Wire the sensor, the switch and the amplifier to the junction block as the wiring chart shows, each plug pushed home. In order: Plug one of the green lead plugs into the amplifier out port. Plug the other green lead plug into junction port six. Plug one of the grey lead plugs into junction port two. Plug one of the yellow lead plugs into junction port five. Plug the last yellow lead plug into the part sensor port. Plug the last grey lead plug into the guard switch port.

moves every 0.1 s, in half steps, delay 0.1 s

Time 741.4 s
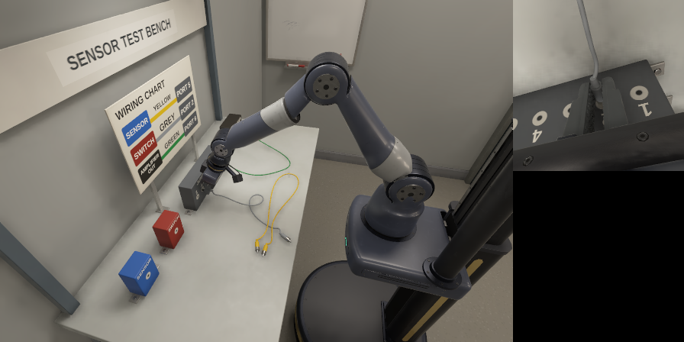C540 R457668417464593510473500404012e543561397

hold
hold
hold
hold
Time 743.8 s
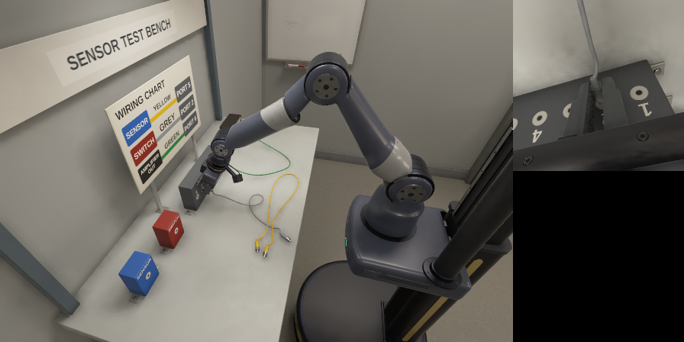C540 R457668417464593510473500404012e543561397

hold
hold
hold
hold
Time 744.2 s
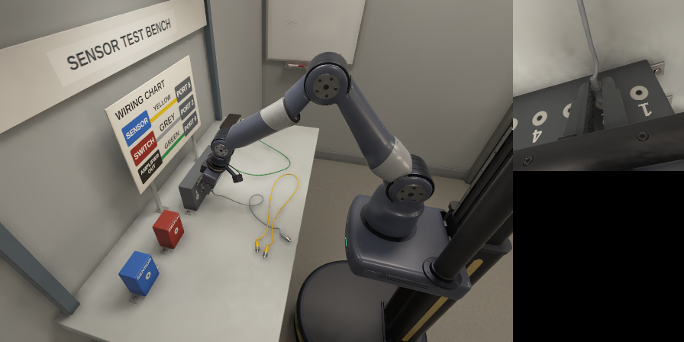C540 R457668417464593510473500404012e543561397

hold
hold
hold
hold
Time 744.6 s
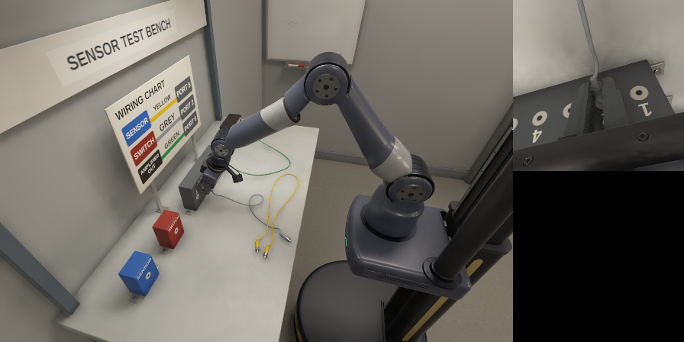C540 R457668417464593510473500404012e543561397

hold
hold
hold
hold
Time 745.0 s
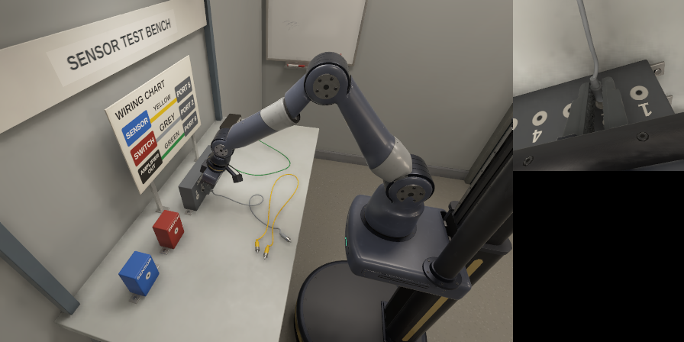C540 R457668417464593510473500404012e543561397

hold
hold
hold
hold
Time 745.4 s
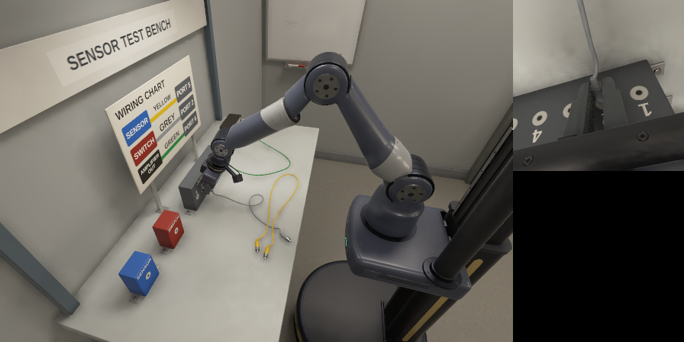C540 R457668417464593510473500404012e543561397

R504498500500500500518
hold
hold
R503498501
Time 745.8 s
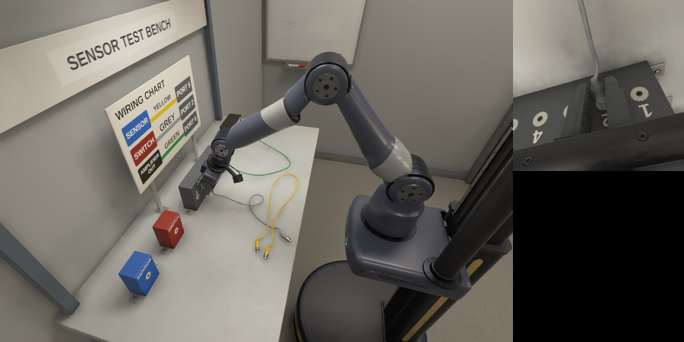C540 R457668417464593510473500404021e544561397

hold
hold
R502496499
R504490500
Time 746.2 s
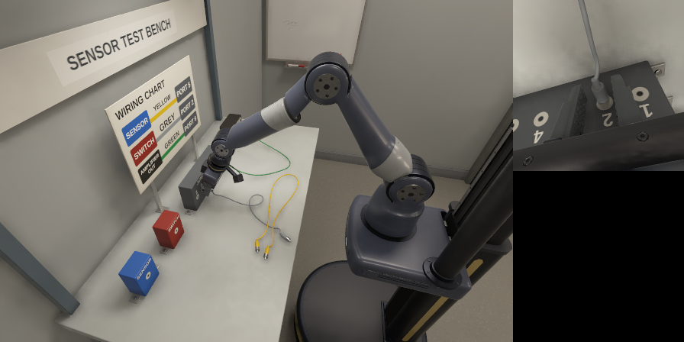C540 R458668417464593510473500404030e544561397

R510482498
R515472491500494500500
R524468480500486500500
R537472467500474500500
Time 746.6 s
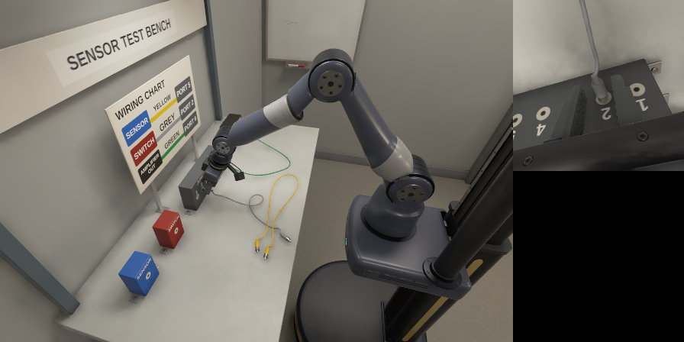C540 R459665416464593509475500403030e546559396

R549480455499462498500
R557490442499452498500
R563498433499444498500
R564500430499442498500
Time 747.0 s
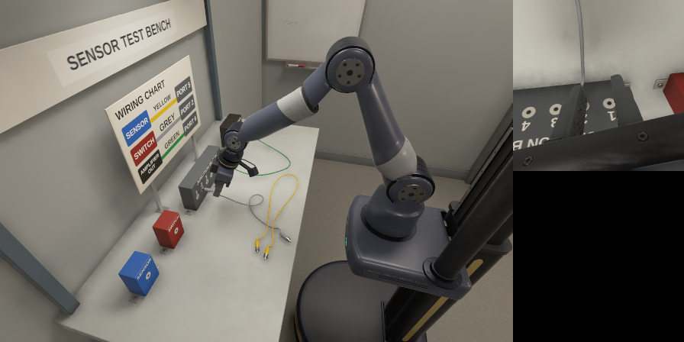C540 R469661406463593500502500400030e554552394

R566502429499442498500
R566502429499442498500
R565500432499440498500
R567500431499440498500
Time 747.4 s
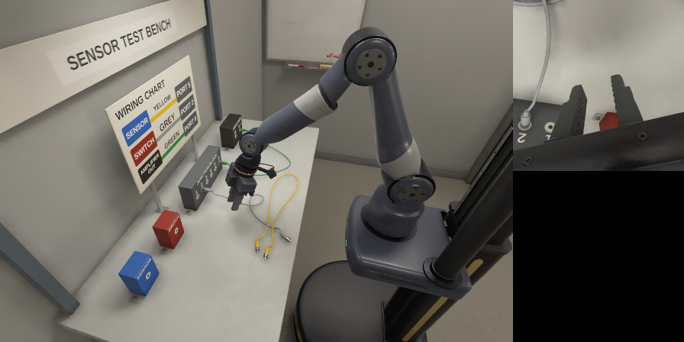C540 R483661391468593485544500410030e562547390

R568502433500442500500
R568502433500440500500
R567502435501442497500
R560502443501450497500
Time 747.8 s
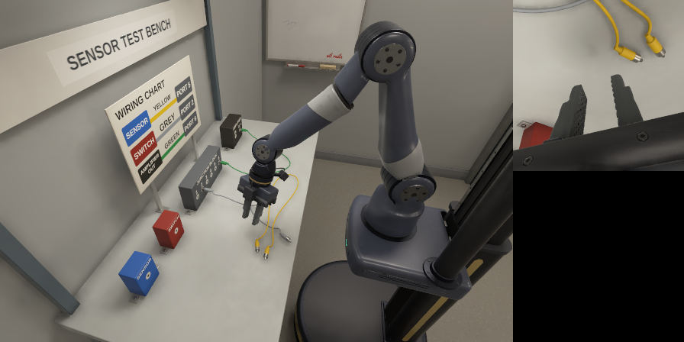C540 R499662373480594472582501443030e568544386

R548500456499458498500
R534500469499470498500
R522500481500482500500
hold
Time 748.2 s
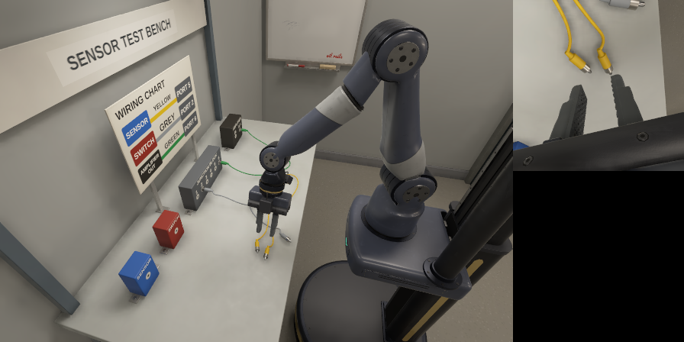C540 R508662365489594468594500467030e570543384

hold
hold
hold
R500514496500496500496
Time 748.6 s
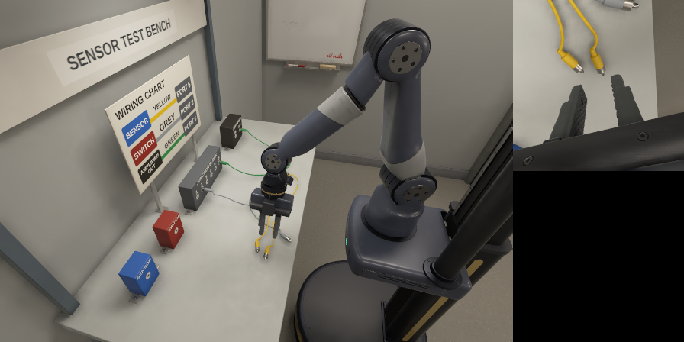C540 R509662364490594468595500470030e570543383

R499532489500494500494
R497550484500492500500
R494560483498490501500
R497556488498492501500
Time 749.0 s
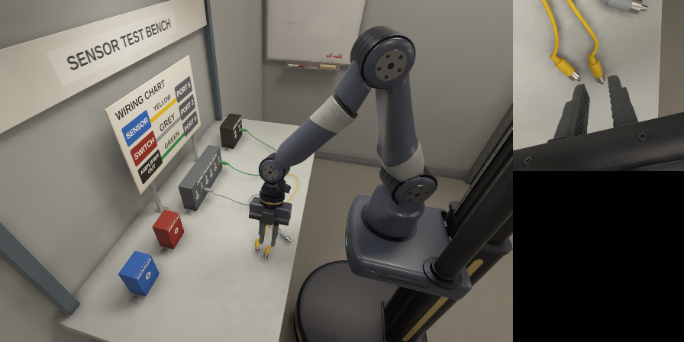C540 R508672360492594467597500476024e561547382

R500542496500496500500
R502526499
R501514502
R503506501
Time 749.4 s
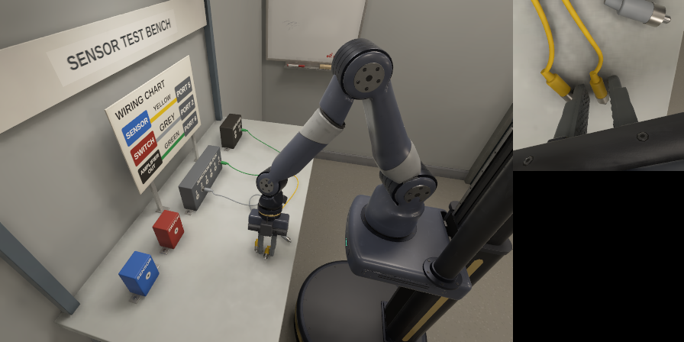C540 R508679360492594467597500478023e555551381

hold
R503504501500500500476
hold
hold
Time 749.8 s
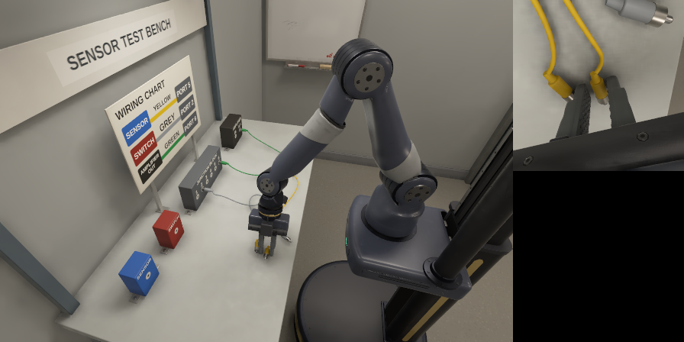C540 R508679360492594467597501478016e555551381

hold
R503504501
hold
hold
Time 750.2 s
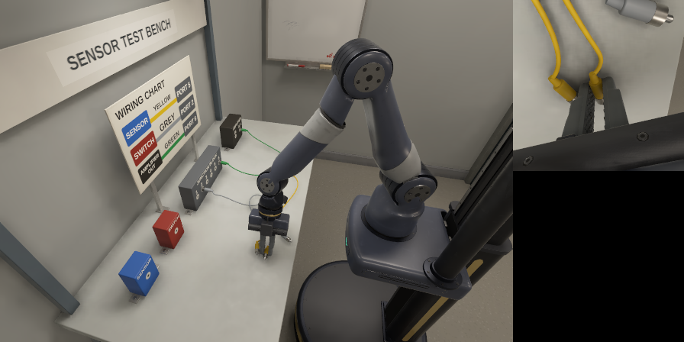C540 R508679360492594467597501478012e555551381

hold
hold
hold
hold
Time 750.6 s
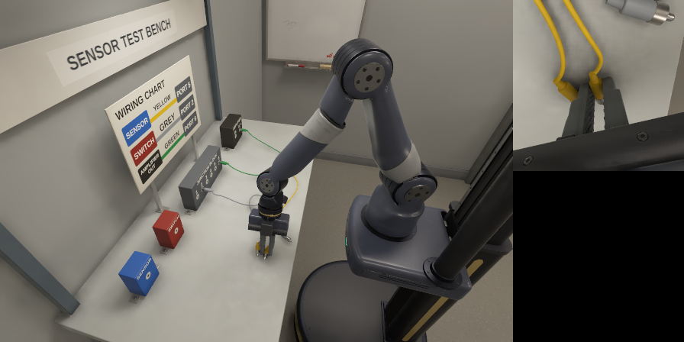C540 R508679360492594467597501478012e555551381

hold
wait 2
R503498501
R501488502
R494472507500504500500
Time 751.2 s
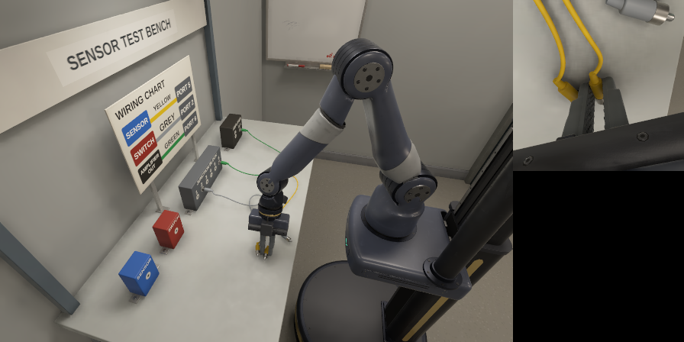C540 R508679360492594467597500478012e555551381

R489460514500512500500
R476456529500522500500
R461454543501532497500
R444456559502542499500
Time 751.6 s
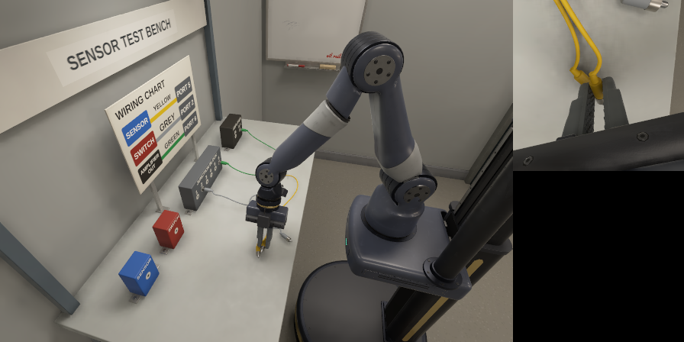C540 R504670364488594468594500466012e562547384

R436462570502550499500
R436466575502554499500
R439468577502554499500
R449474584503554501500
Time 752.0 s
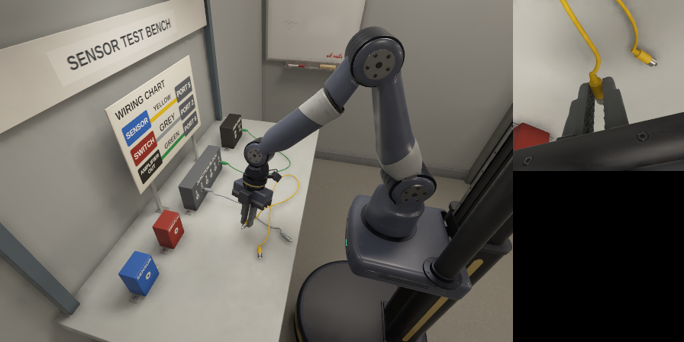C540 R492663377480594474578499437012e562547387

R463484590502554499500
R473492597502554499500
R480496602502554499500
R486498606502554499500
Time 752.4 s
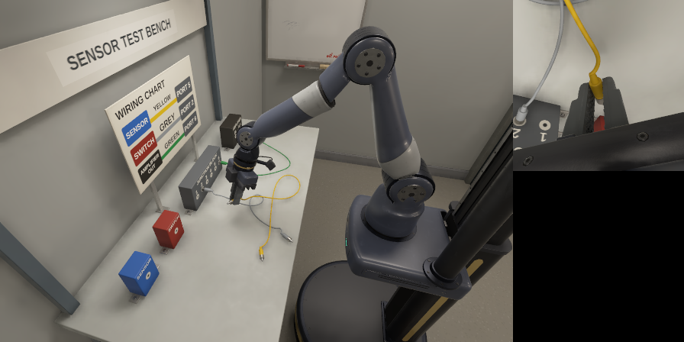C540 R482659397472595484546499411012e561548393

R488500605502554499500
R488502605502554499500
R487502603502552499500
R489504594502546499500
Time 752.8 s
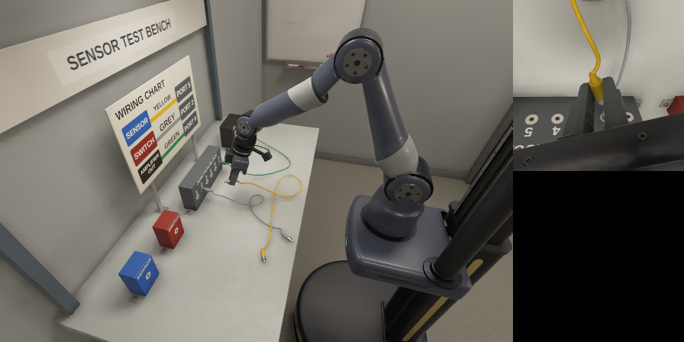C540 R478659423469595499501499400012e558551402

R486510579502540499500
R485520558502528499500
R482526537502518499500
R483528519
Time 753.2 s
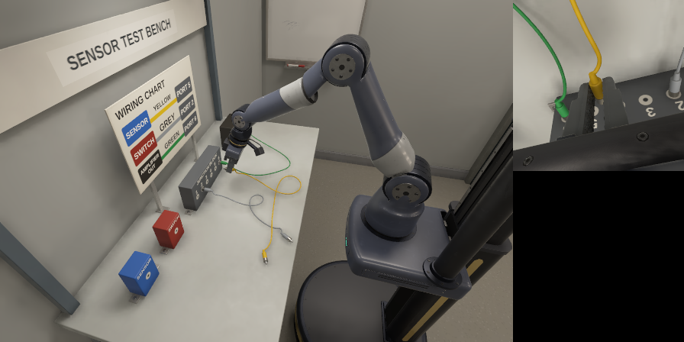C540 R475662438471595507477500403012e554555406

R485526509500502500500
R488520503
R494512501
hold
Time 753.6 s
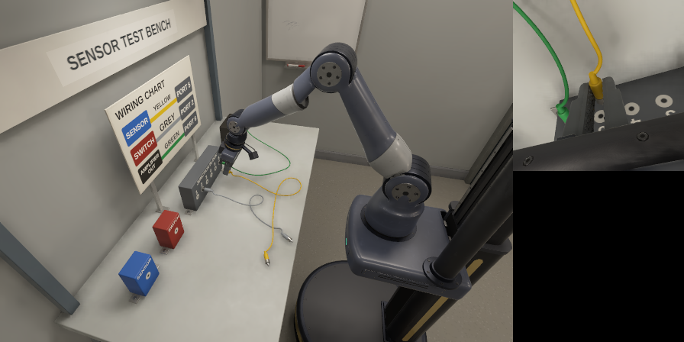C540 R471667441471596508473500404012e549560409

hold
hold
hold
hold
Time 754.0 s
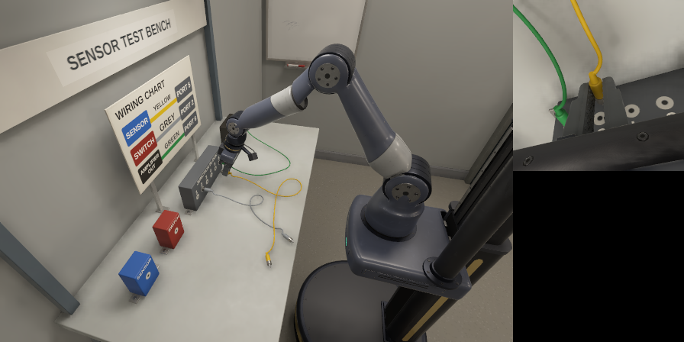C540 R471668441471595508473500404012e549560409

hold
hold
hold
hold
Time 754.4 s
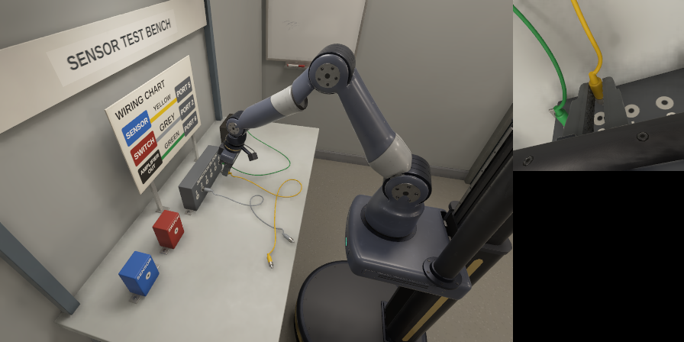C540 R471668441471595508473500404012e549560409

hold
hold
hold
hold
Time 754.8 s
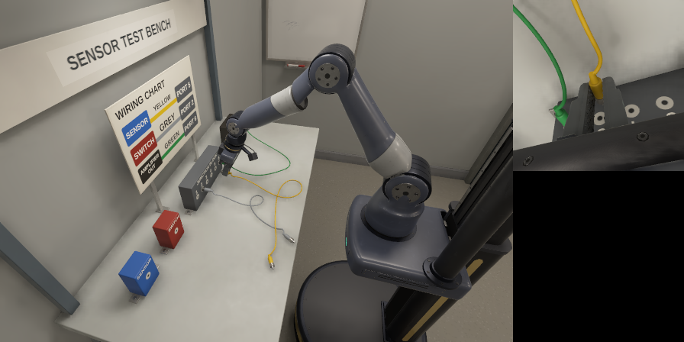C540 R471668441471595508473500404012e549560409

hold
hold
hold
hold
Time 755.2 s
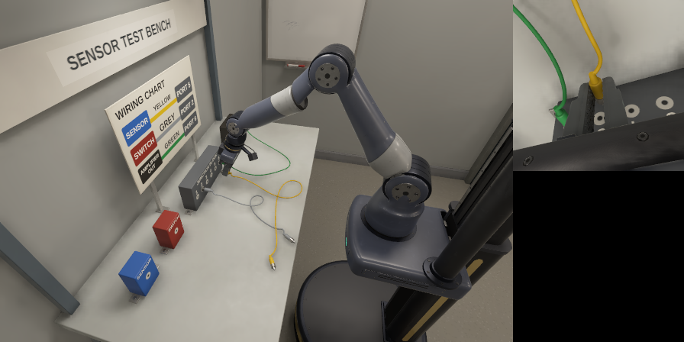C540 R471668441471595508473500404012e549560409

R500496509499500498500
R495496518
R493498519499500498500
R491498513
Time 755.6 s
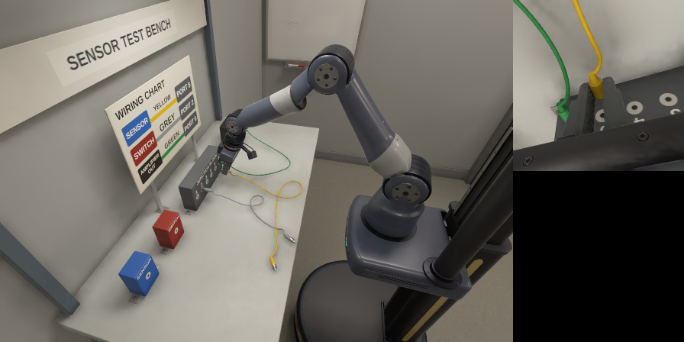C540 R470668443472596508473500404012e548561410

R489496510
R489498505
R488498503
R486498504
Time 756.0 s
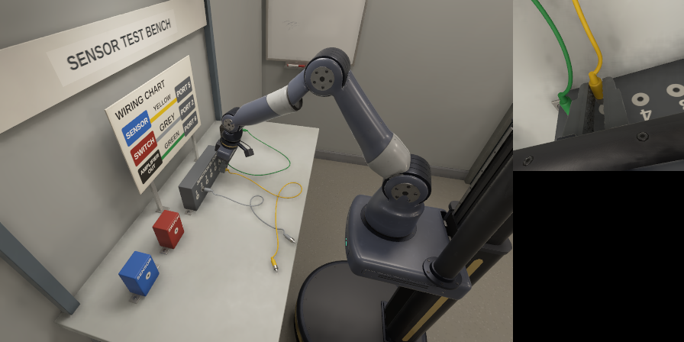C540 R467668445473596507473500404012e546563411

R485498505
R485500505
R483500506
R483500506
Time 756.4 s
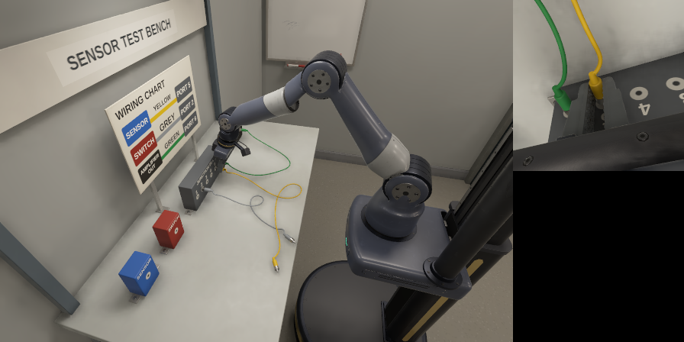C540 R465668446474596507473500404012e544565412

R483500506
R491500504
R500500500
R508500498
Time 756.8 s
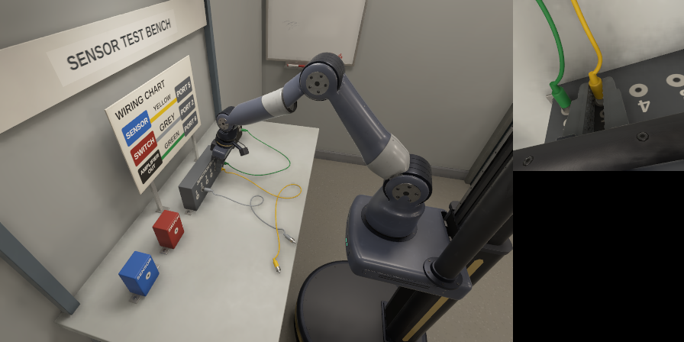C540 R464668446474596507473500404012e544566412

hold
R508498498
R508498498
hold
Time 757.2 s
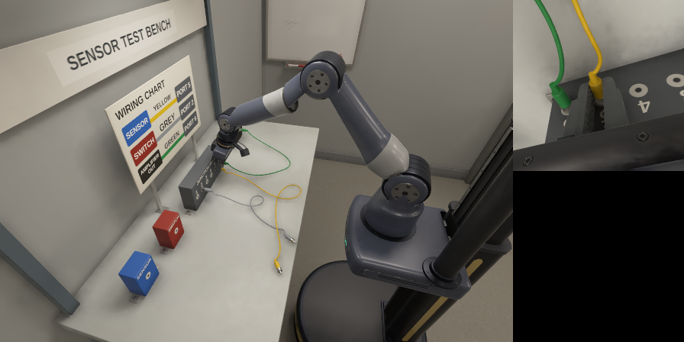C540 R464668446472596508473500404012e545565412

hold
hold
hold
hold
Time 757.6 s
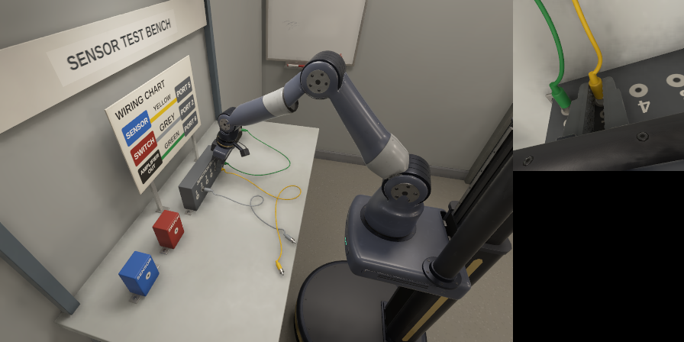C540 R464668446472596508473500404012e545564412

hold
hold
hold
hold
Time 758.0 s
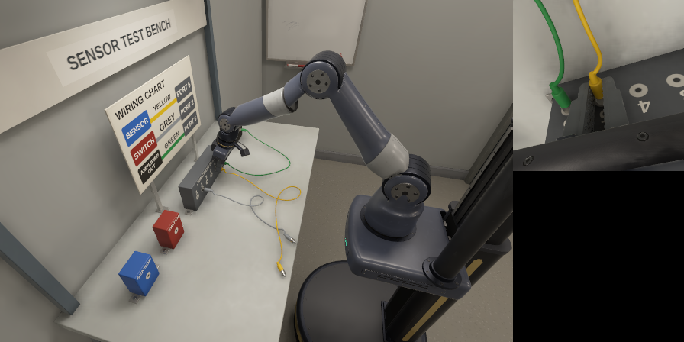C540 R464668446472596508473500404012e545564412

hold
hold
hold
hold
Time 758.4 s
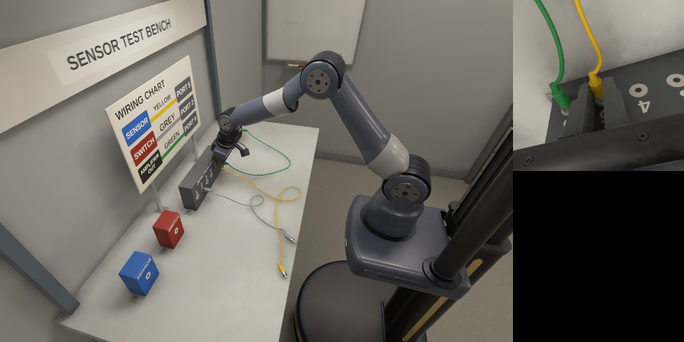C540 R464668446472596508473500404012e545564412

hold
hold
hold
hold
